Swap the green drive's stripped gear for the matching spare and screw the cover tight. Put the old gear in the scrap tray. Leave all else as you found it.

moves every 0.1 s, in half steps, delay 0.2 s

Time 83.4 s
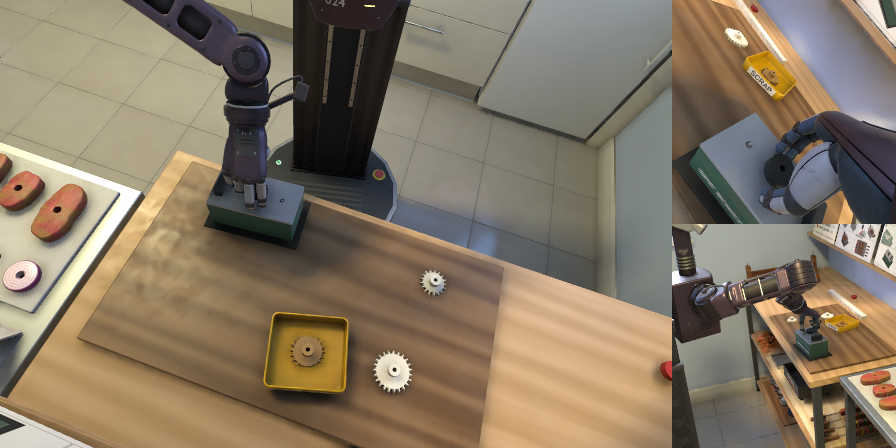C562 R483644342499600501520501402039t513514604i520565605m505564605r492534555l482533549e423570390

R503500499501424498500t500504500i500496500m500496500e501468511
R503498499499440497500t500504500i500496500m500496500
R501496498498468499500i500496500m501500500
R500498500498490499500t500503500
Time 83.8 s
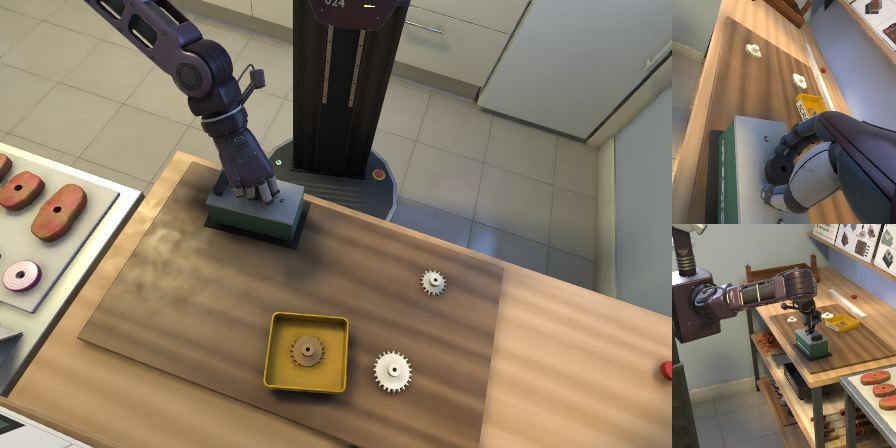C562 R483644342500600501568501427030t513518604i520560605m505560605r492534555l482533550e421568394

Rt499498500i500496500m500502500
R502500501t500504500i499498500m500497500
R502500501502504501500t500511498i499495499m499493499r500500498l500500498
R501502503502524501500t501513497m500493498e491520503
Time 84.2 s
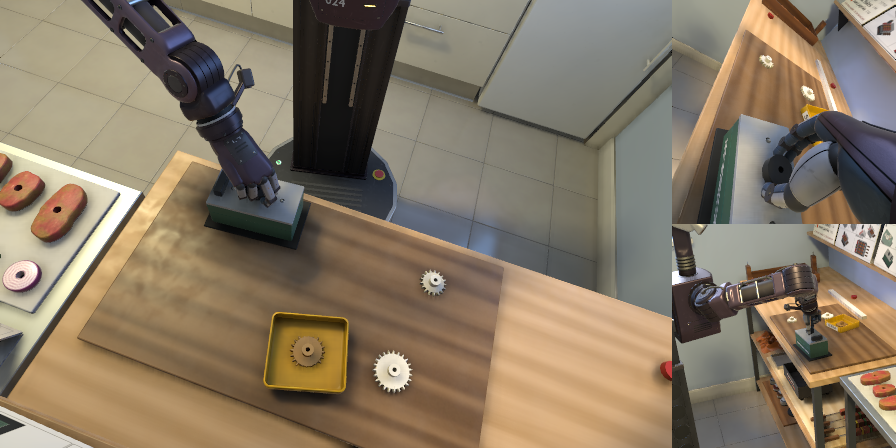C562 R483643341500600500571500430029t513518604i520558605m505560605r492534555l482533550e421567394

R501502503501552503500r500500497e482550505
R502500501499572502500t502513497i499493498m500493498l501500498
R500500500497590501500t503514497i499491498m500492498r500500498
R502500501498604499500t503515496i499490497m500491497r500500498l501500498
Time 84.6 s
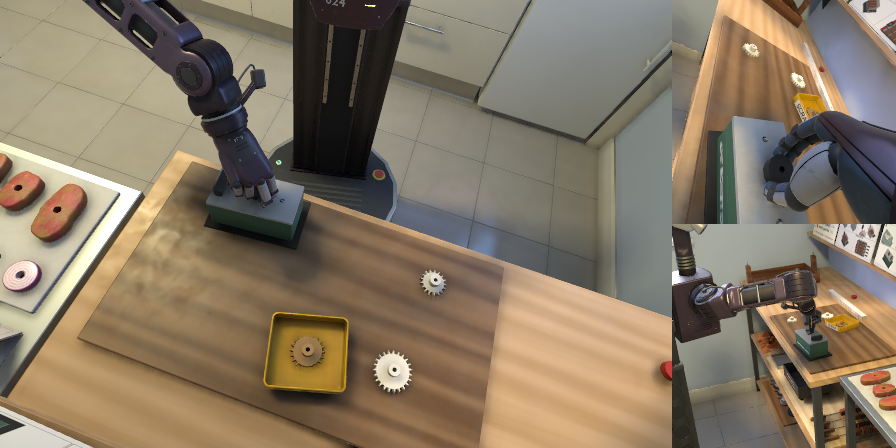C562 R483644341499600501548501412025t512521604i520558605m505559605r492534552l482533547e419574394

R502500501498610499500t502516496m500490497r500500498l500500498e550500442
R504500501500614500500m499491497r500500498e582462427
R504500501499614502500r500500498l500500498e610428424
R502500501499612502500e626418435
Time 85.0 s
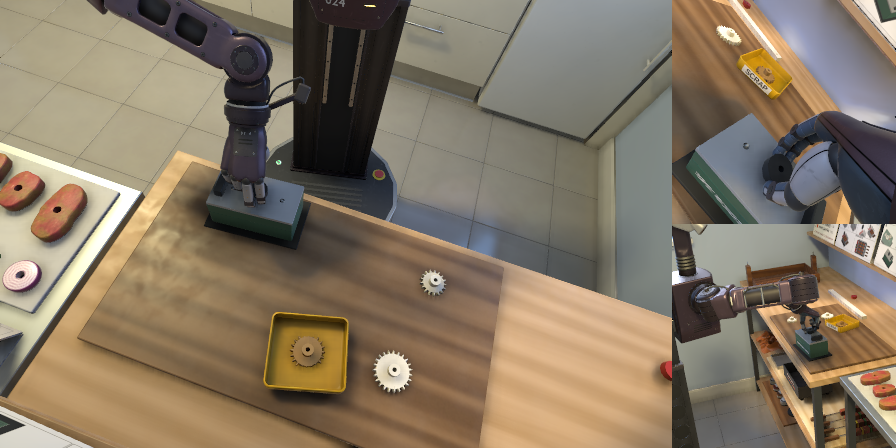C562 R483644341501600501468501405024t512521604i520557605m505558605r492533550l482533545e428574384

R499500502499612502500e632424450
R499500502501614503500t504517495i498491498r500501499l500501499e627434465
R499500502501614503500e623448476
R499500502499614502500t503515496i498492498m500493498e602470482
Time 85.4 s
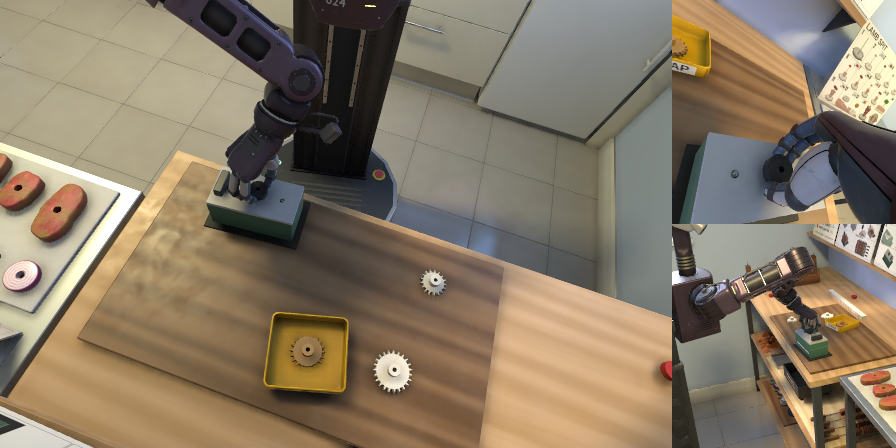C562 R483644341500600500416500446024t512521604i520557605m505557605r492534549l482534544e452559373

R499500502499612502500t502517496i499491498r500501499l500501499e574494484
R501500503500608500500t501514496i499493498m500494498e555506486
R502500501500576500500t500506499i500497499m500498499
Rt500499500i500501500m500501500r500499501l500499501e518502497
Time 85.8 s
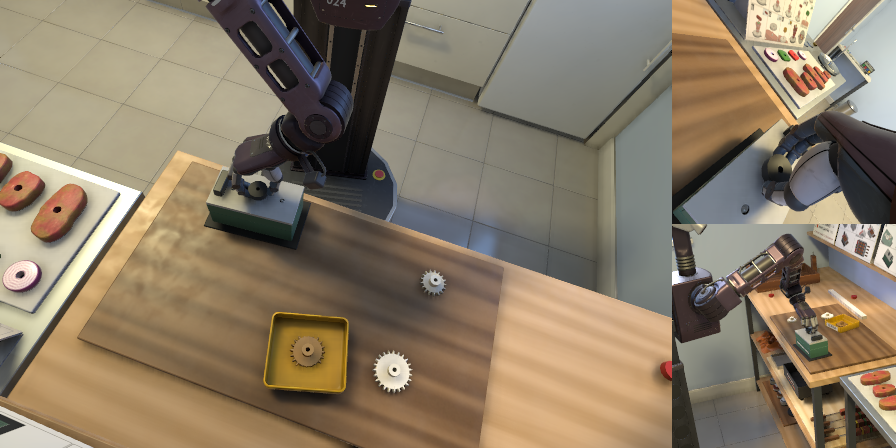C562 R483644341500600500404500527025t513520604i520557605m505557605r492535547l482535543e469556370

R501500503500474500500t501497500i500503500m500503500
R501500503500422500500t501496500i500505500m500505500
R501500503500392500500t501495500i500506500m500507500r500500502l500500502
R501498503500386500500t500496500m500505500r500501504l500500503e454478519
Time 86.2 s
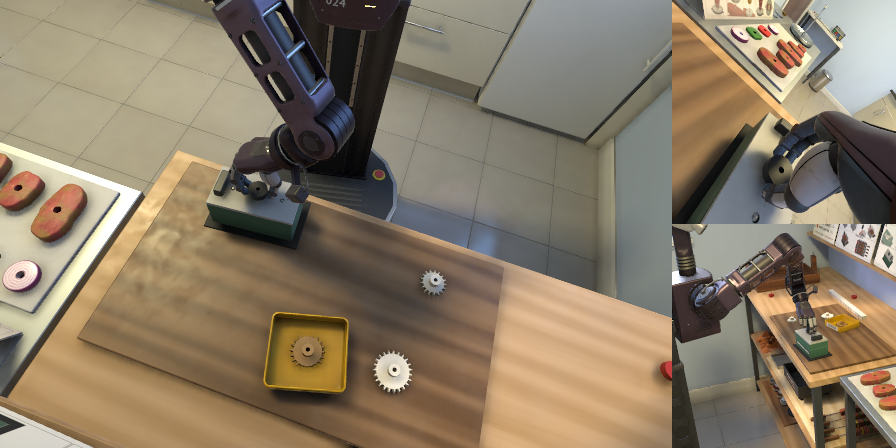C562 R483644341500600500401500513031t513517604i520560605m505560605r492534548l482534544e470554371

R503498503500386500500t500498500r500500504l500499502e427494519
R504498501500386500500r500499503l501499504e415502523
R502500501501388498500r500499503e392520529
R504498501501386498500m501500500l501500503e362550538
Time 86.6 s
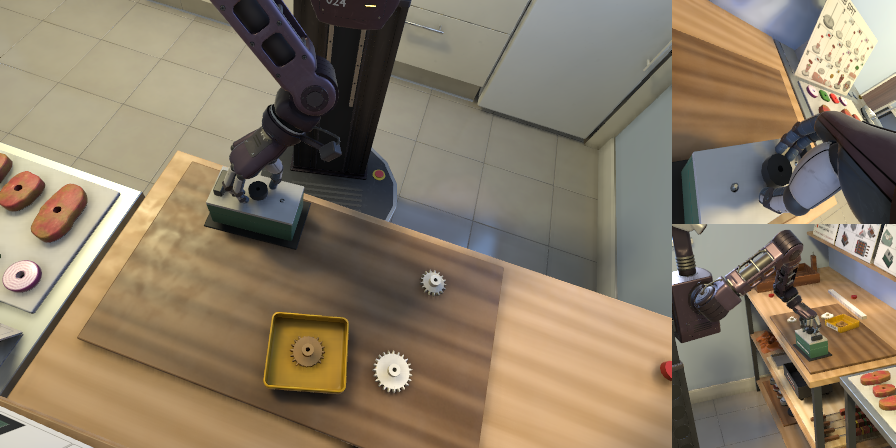C562 R483644341500600500421500439039t513514604i520564605m505565605r492534552l482533547e459552375

R502498501501388498500e350576551
R500500500498388499500r499500501l500500501e355588565
R500500500498388499500e378590572
R500498500498390499500t500505500i500496500m500496500e406574571
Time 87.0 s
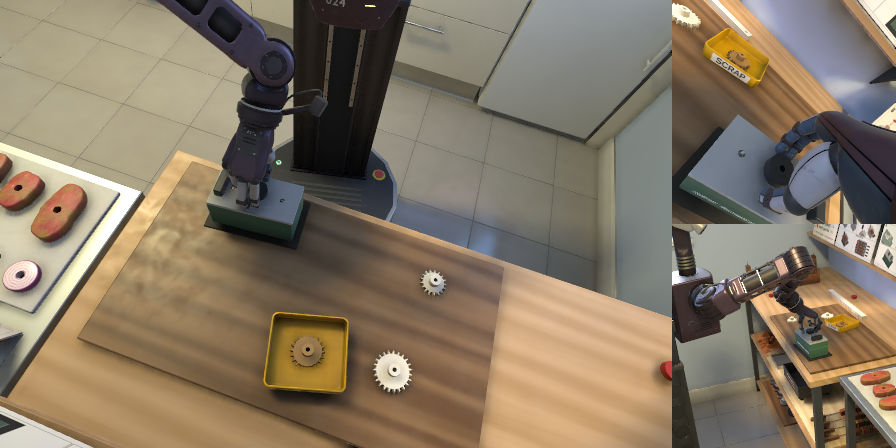C562 R483644341500600501488501401039t513514604i520564605m506565605r492533555l483533550e431564384

R500500500500402500500m500495500
R500500500501416498500i500495500
R503500499501428498500t500504500i500496500m500495500
R503498499499450497500t499504500i500501500m499500500e510464501
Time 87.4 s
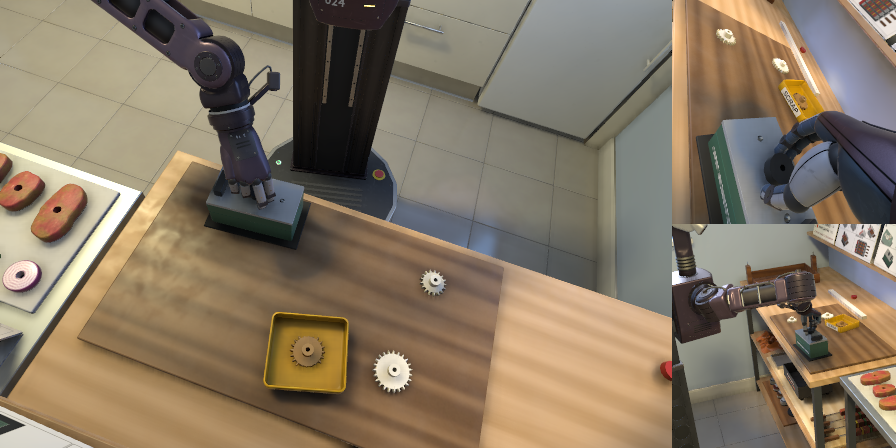C562 R483644342499600501554501416031t513518604i520561605m506562605r491533555l482533550e420571394

R501496498498476499500m500501500
Rt500501500i500499500m500499500
Rt500508498i499494499m500494499r500501499l500500499
R502500501t501515496i499491499m500491498r500500498l500500498
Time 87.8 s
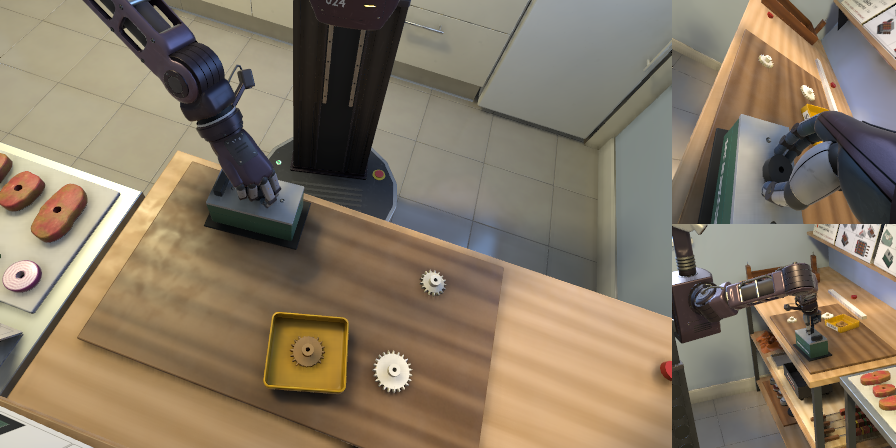C562 R483644341500600500571500430029t513520605i520561605m505561605r491533555l482533550e421567394

R501500503500508500500t500512497i499494499m500494498r500500497l501500498
R503502503502532501500t500513497i499494499m500494498l501500498e481536508
R501502503501558503500m500493498r500500498l501500498e477560505
R500500500499578502500t503513497i499494499r500500498l500500498
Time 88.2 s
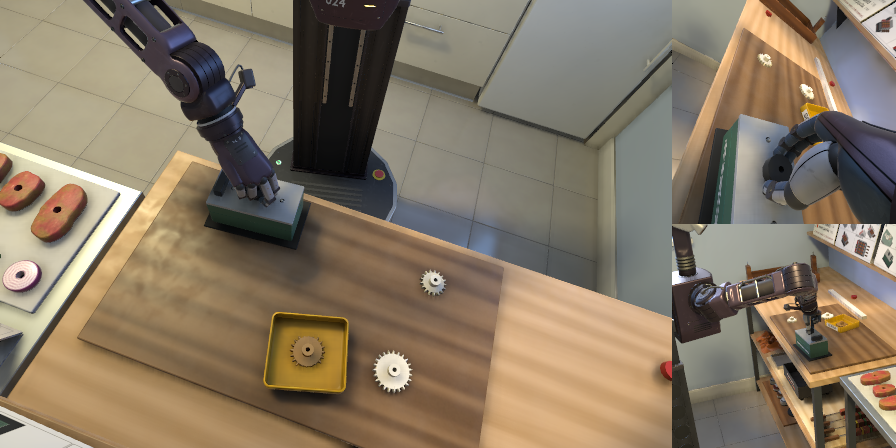C562 R483644342500600501565501424025t512521604i520557605m506559605r491533552l482533548e420569394

R500500500497594501500t503515496i499493498m499491497r500500498l500500498
R502500501498608499500t502516495i499491498m499490497r500500498l500500498e534516454
R502500501498612499500r500501498e562488436
R502500501500614500500r500501498l500501498e591452426
